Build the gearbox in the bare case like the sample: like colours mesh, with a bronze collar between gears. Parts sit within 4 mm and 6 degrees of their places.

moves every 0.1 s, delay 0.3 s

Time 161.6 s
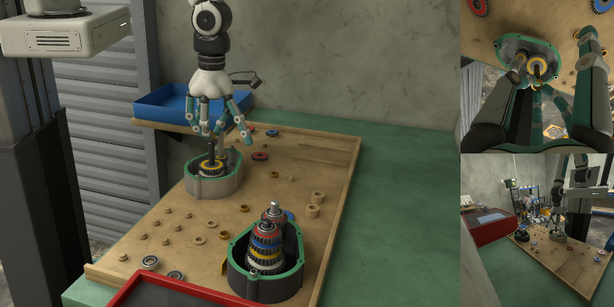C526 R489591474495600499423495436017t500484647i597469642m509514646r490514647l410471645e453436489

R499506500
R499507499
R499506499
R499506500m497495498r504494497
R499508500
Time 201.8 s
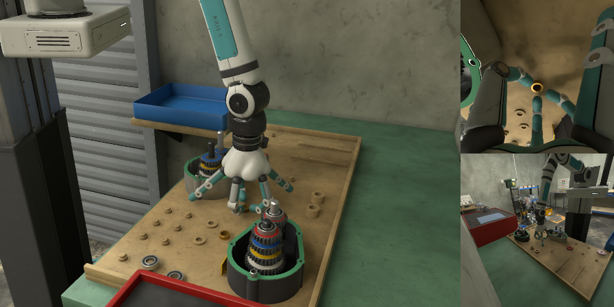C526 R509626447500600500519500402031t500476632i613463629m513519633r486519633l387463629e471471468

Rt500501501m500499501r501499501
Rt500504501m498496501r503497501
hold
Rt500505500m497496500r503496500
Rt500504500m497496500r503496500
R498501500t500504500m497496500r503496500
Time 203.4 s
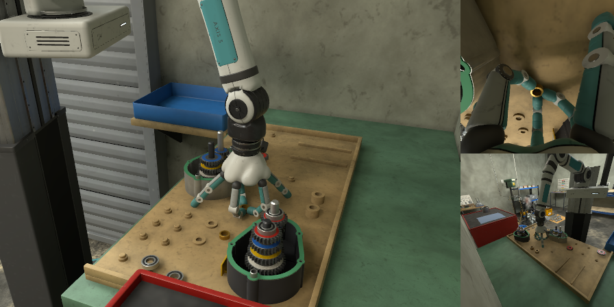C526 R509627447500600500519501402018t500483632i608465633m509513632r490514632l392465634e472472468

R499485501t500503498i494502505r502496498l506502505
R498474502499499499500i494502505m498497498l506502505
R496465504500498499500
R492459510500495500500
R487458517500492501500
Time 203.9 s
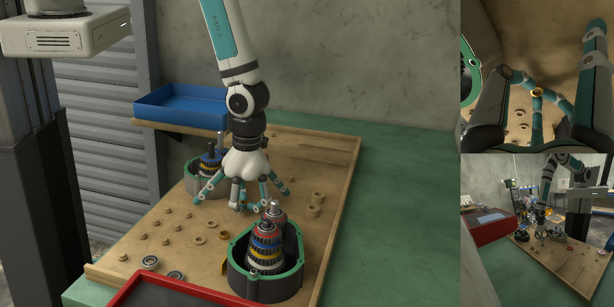C526 R509621448500600500519500402017t500483632i602467638m509513632r490514632l398467638e470467469

R483461525500490501500
R479466530500488500500
R477469533500486500500
R477473534500486501500
R477479533501486501500
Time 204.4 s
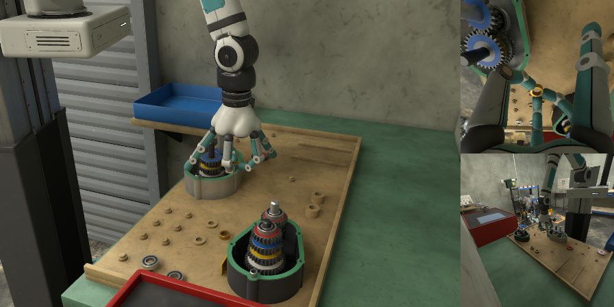C526 R501601458500600500534500406017t500483632i600467640m509513632r490514632l400468640e460447478

R479487529501487500500
R485497520500491500500
R492505511500496500500
R496507504501499501500
R498505500
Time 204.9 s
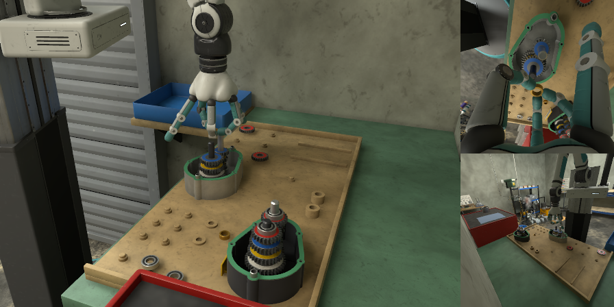C526 R490591474500600499556499417017t500483632i600467640m509513632r490514632l400468640e452435488

R499503499
hold
hold
hold
hold
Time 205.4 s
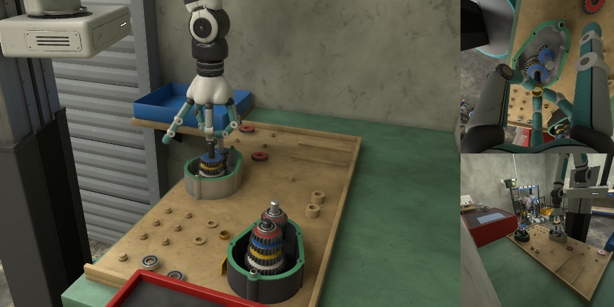C526 R489594475499600500556501417017t500483632i600467640m509513632r490514632l400468640e454437488

R500502499499500499500
R500505499
R499507500499499500500
R499507500
R499506500t500503499r501496497
R499505499
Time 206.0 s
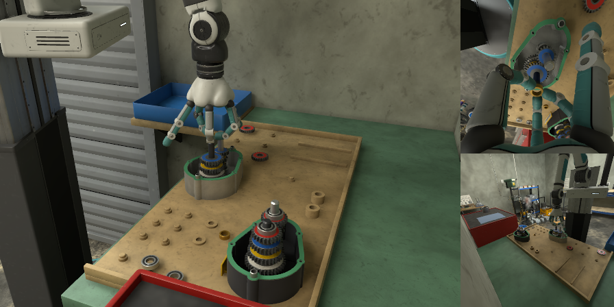C526 R489596475500600499557499418017t500483632i600467640m509513632r490514632l400468640e456438488

R499504499
R499503500
hold
R499500500
hold
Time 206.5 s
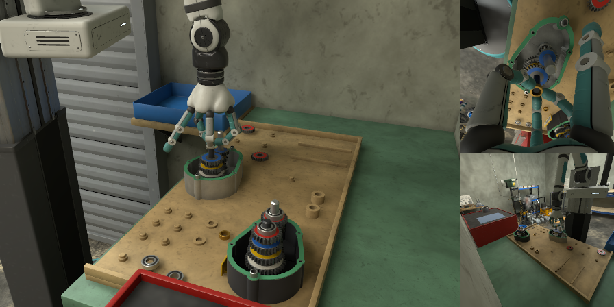C526 R490599475500600499557499418017t500482633i600467640m509513632r490513631l400468640e458441487

hold
R499505500
R499510500
R499514500
R499514499
R499511499t500504497m498498498r501497499
R499506500t500503498m499499499r501498499
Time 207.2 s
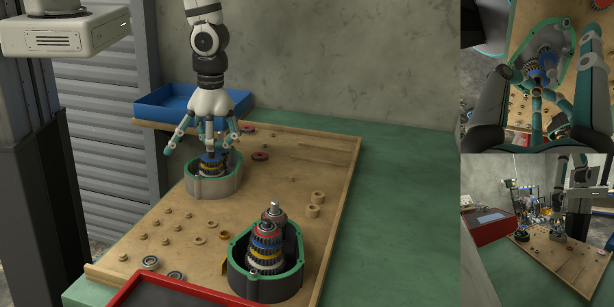C526 R490603475500600499557499418017t500482633i600467640m509513632r490513631l400468640e461444486

Rt500501499r500499499
R499500500t500499500m501500500r500500499
Rm501500500
Rt500499500m501501500r500501500
Rt500499500r499501500
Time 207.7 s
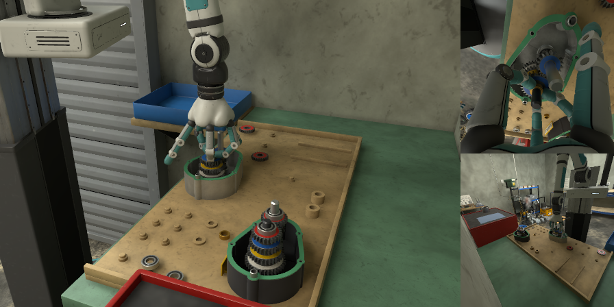C526 R490607475500600499557499418018t500482633i600467640m509513632r489514632l400468640e463447485

Rt500497500m502503500r498503500
Rt500496500m502503500r498503500
Rt500497500i502499498m502503500l498499498
Rt500499500i507498494m502503501l493498494
Ri510497492r500501501l490497492
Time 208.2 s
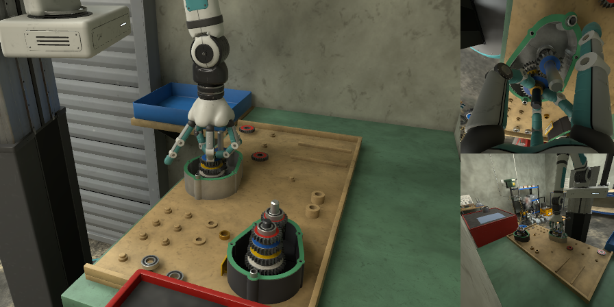C526 R490607475500600499557499418023t500479633i600467640m511515632r488516632l400468640e463447485

Ri510497492l490497492
Ri507498494l492497494
hold
Ri502499498
R499498500l499500499
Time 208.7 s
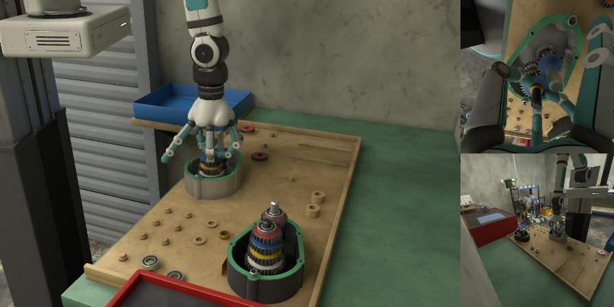C526 R490607475500600499557499418029t500477633i610465632m513518633r487518632l391465633e463447485

R499491500
R499482499t500499500m501501500r499501500
R500472494t500495500m503504500r497504500
R502467487t500492500m505507500r495507500
R504474472501500500500t500490503m506509503r494509503
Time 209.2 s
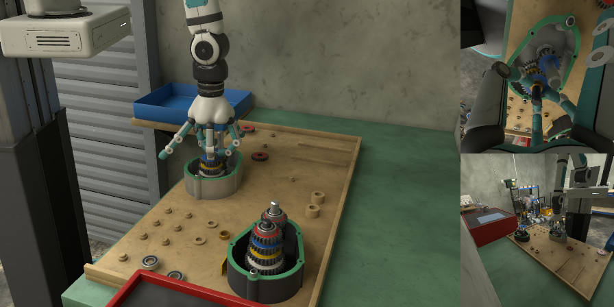C526 R489603475500600499557499418029t500477633i612463629m513518633r487518633l389464631e460444486

R507485459502500500500t500489507m507510507r493510507
R509501453502499500500t500490509m507509510r493509510
R508515454502499500500t500490510m507510511r494508510
R508522455r495507508
R508523457501499500500
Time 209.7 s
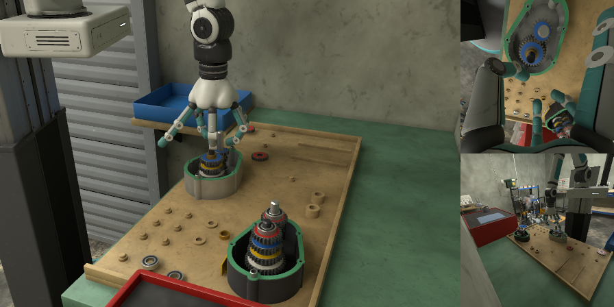C526 R493593458500600501558501418058t500463639i612463629m522530639r478530639l389464631e453440479

R507523462
R505523468501500499500
R503521479t500498500
R501517490
R501510497
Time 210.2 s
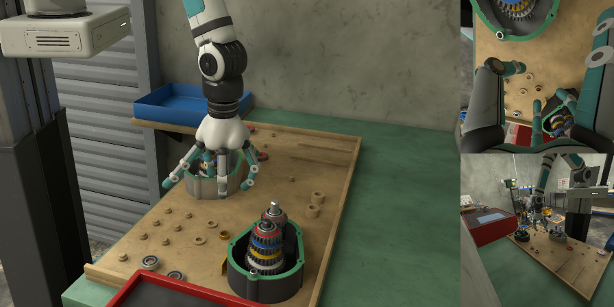C526 R498606437500600505558504419073t500457646i612463629m526537646r473537647l389464631e458455464

R500505500
hold
R499500501
hold
hold
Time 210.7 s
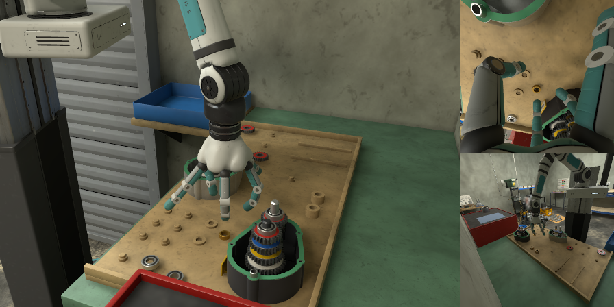C526 R498612434500600504558503419075t500455646i612463629m526537646r473537647l389464631e460460461

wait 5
R499506501
R498514501
R498518501
R499518500
R499514500
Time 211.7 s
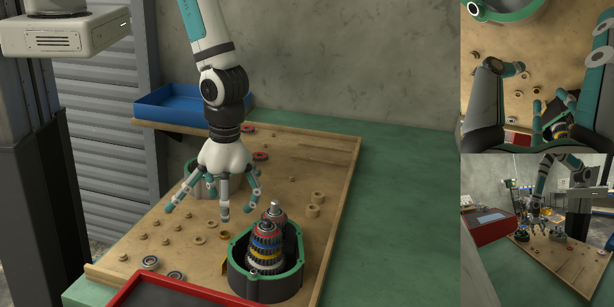C526 R498615434501600504558503419075t500455646i612463629m526537646r473537647l389464631e461462460

R498508500
R495503501
R491500501
R489499501
R489499501
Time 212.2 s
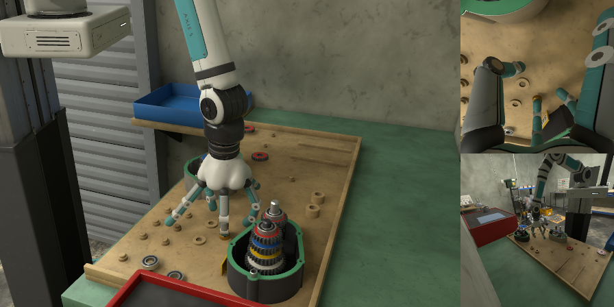C526 R497622434500600504558503419074t500455646i612463629m526537646r473537647l389464631e463467458

R490500502
R491499502
R495496500
R499493500
hold
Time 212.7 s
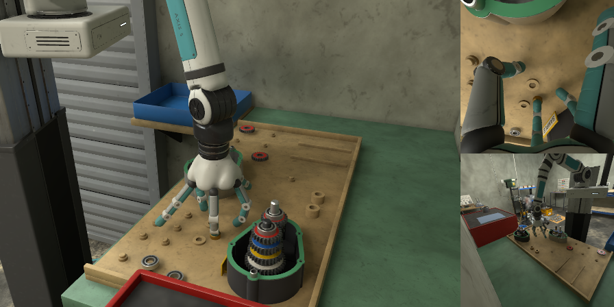C526 R492622434501600504558503419074t500455646i612463629m526537646r473537647l389464631e461466457

R500497501
hold
hold
R499492500
R499484499
R499476497499500500500
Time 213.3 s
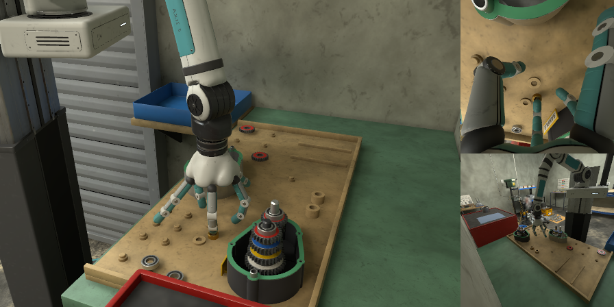C526 R492620434501600504558503419074t500455646i612463629m526537646r473537647l389464631e460464458

R499473495498500500500
R499477494497500500500
R499483494
R499489497499500501500
R499494498
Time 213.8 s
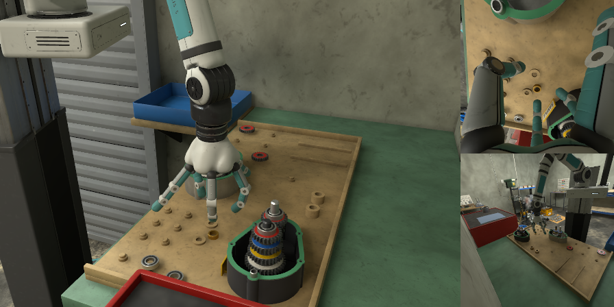C526 R492610432501600502558501419074t500455646i612463629m526537646r473537647l389464631e456455461

hold
hold
hold
Rt500498501m501501501r499501500
Rt500487504m508510503r493510503
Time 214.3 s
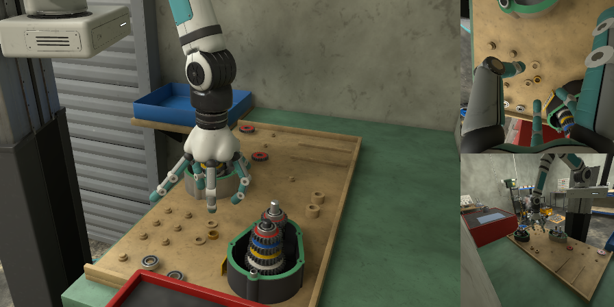C526 R492606431500600501558501419075t500455646i612463629m526537647r473537647l389464631e455454461

Rt500473504m517523503r483523503
Rt500462500m522530500r478530500
Rm519527497r480527497
Rt500480496
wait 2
Rt500499500
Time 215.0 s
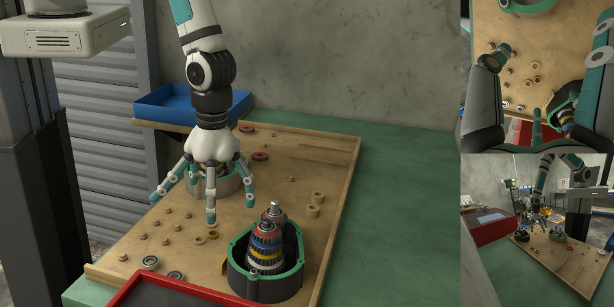C526 R492606431500600501558501419153t500416648i612463629m549568648r450568648l389464631e455454461

hold
R499499499499498500500t500507500m498497500r502497500
R499499497499496500500t500510500m496494500r504495500
R499499494500493499500t500511500m495492500r506492500
R499500491500490499500t500509499m494492499r506492499
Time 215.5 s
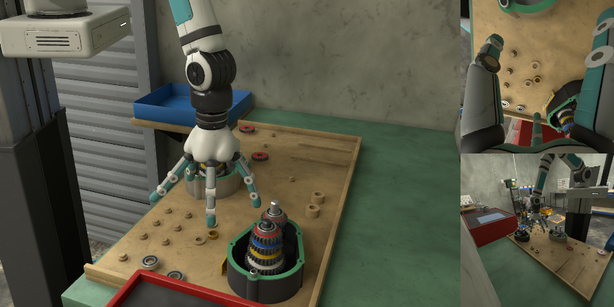C526 R492606431500600500559500419158t500410647i612463629m552572647r447573647l389464631e455454461

R499500489500488500500t500507499m494492499r506492499
R499500488500487500500t500506500m494491500r506492500
R499500490500489500500t500505500m494491500r506492500
R499499493500493500500t500506500m493491500r507491500
R499499496500495500500t500507500m493491500r507491500
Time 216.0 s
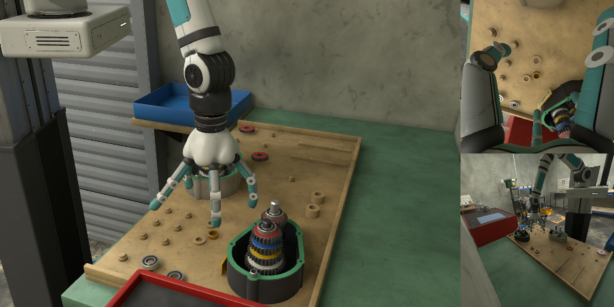C526 R492606426500600500572500431133t500425646i612463629m544560646r456561647l389464631e455455459

R499499498t500507500m493491500r507491500
R499499499499499500500t500508500m493490500r507491500
Rt500508500m493490500r507490500
Rt500508500m493490500r507490500
Rt500508500m493490500r507490500
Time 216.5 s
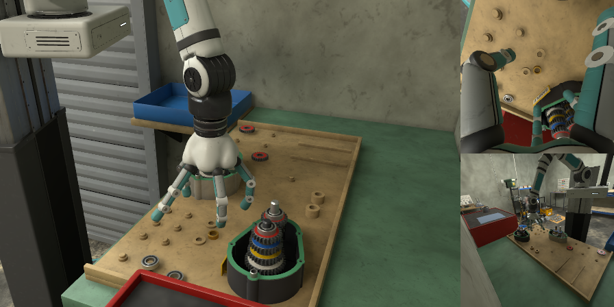C526 R492607423500600500579500439105t500435647i612463629m534547647r465548647l389464631e454456458

Rt500508500m493490500r507490500
Rt500510500m493490500r507490500
Rt500511500m493490500r507490500
Rt500511500m493490500r507490500
Rt500511500m496494500r506491500
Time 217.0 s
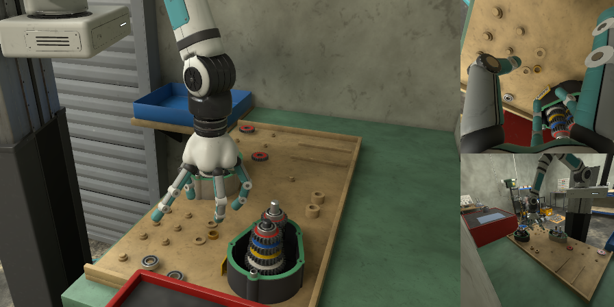C526 R492607423500600500579500439074t500447647i612463629m524533647r476534647l389464631e454456458

Rt500511500m497496500r503495500
Rt500511500m498497500r503496500
Rt500511500
Rt500504498m497496498r503496498l499499499
Rt500512494i496501503m492489494r508490494l501500501
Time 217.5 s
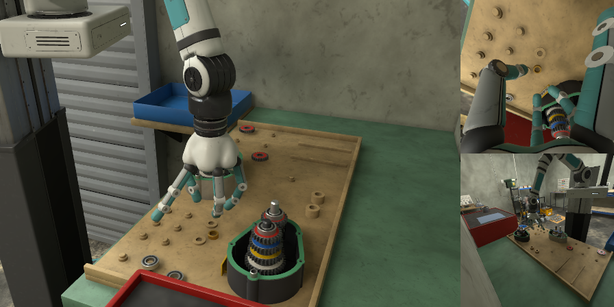C526 R492607423500600500579500439044t500465647i612463629m517523647r484522647l389464631e454456458

Rt500502500i501500500m499500500r500501500l498499498
Rt500504499i500501500m498498499r502498499l499500499
Rt500511496i497501503m495493496r505493496l502501501
Rt500499502i502499499m503504502r497503502l499500499
Rt500497503m503504503r497503503
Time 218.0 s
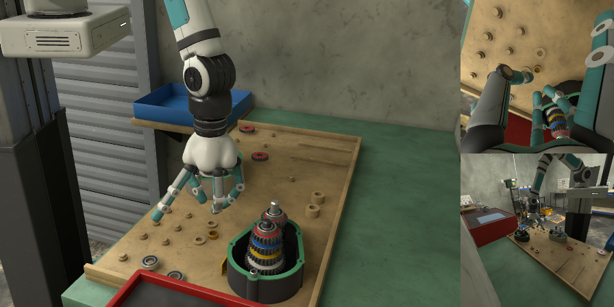C526 R492607423500600500579500439027t500476644i611464631m512516644r488517645l388464630e454456458

Rt500493503m503504503r497504503
Rt500499501m502502501r498502501
hold
hold
R499507501
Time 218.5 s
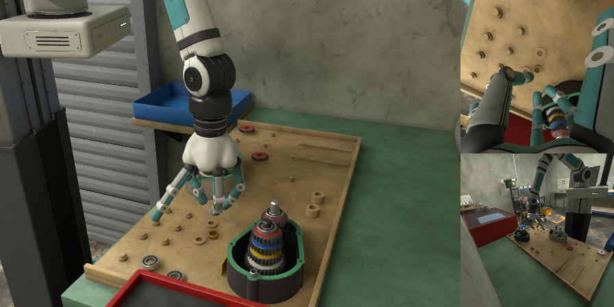C526 R492607423500600500579500439030t500476646i613463629m513518646r487518646l387463629e454456458

R499516501
R499519500
R500518500
R499518501
R499518501
R500516500
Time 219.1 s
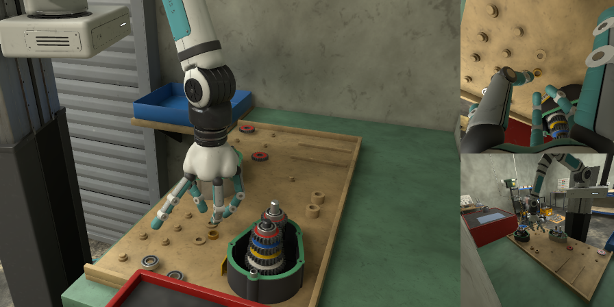C526 R492613423500600500579500439031t500477646i613463629m514519646r486519646l387463629e457462455

R499513500501500500500
R499509501
R499506500
R499503501
R499501501
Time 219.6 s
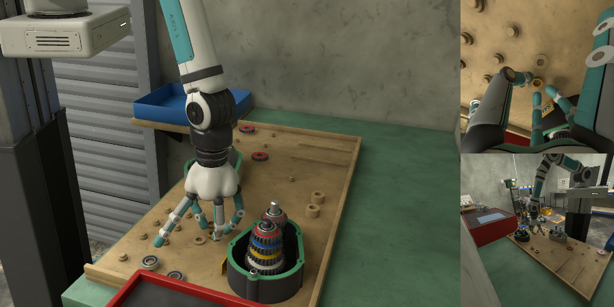C526 R492622423500600501579501439031t500477646i613463629m514519646r486519646l387463629e459469453

Rt500501501m499500501r501500501
Rt500504501m498497501r503497501
hold
Rt500506500m497496500r503496500
Rt500506500m496495500r504495500
Rt500506500
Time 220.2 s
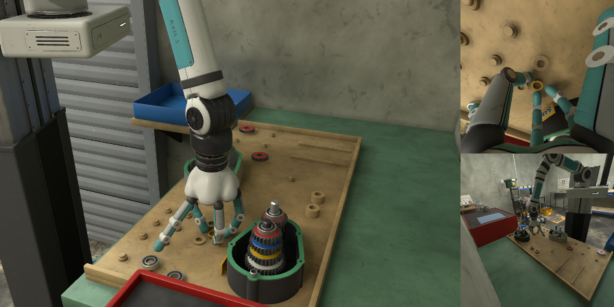C526 R492623423500600500579500439027t500479647i613463629m513518647r487517647l387463629e459469453

Rt500501500
Rt500504497i499500501m498497497r502497497l501500501
Rt500508495i494502505m496495496r504495496l505502505
Rl506502505
Ri494502505l506502505
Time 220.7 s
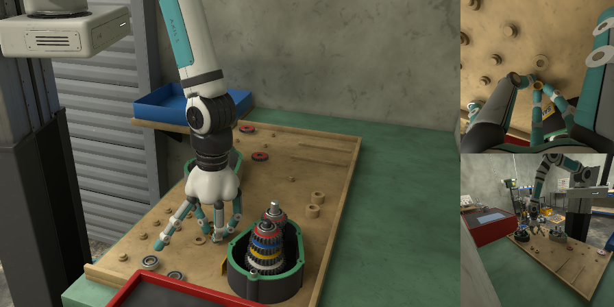C526 R492623423500600500579500439019t500483648i613463629m511515648r490514648l387463629e459469453

Ri494502505l506502505
Ri494502505l506502505
Ri494502504l506502505
Ri494502504m497495497l506502504
R499500501i494502504l503501502
